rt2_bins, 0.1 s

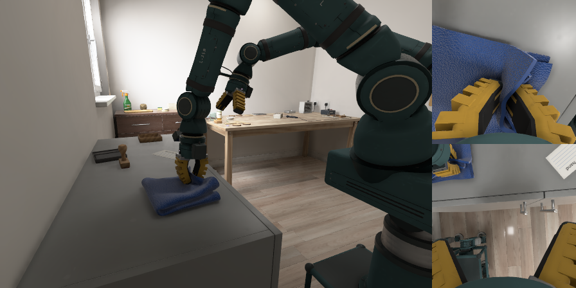R 444 364 1030, -3 39 -92, 100 7 0, 87. L 307 536 866, -1 7 -100, 11 -99 -7, 5. Camera -236 679 1107, 90 -36 -25, -37 -93 0

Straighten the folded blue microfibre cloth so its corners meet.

0 128 128 128 128 128 128 0 128 128 130 128 128 128 236
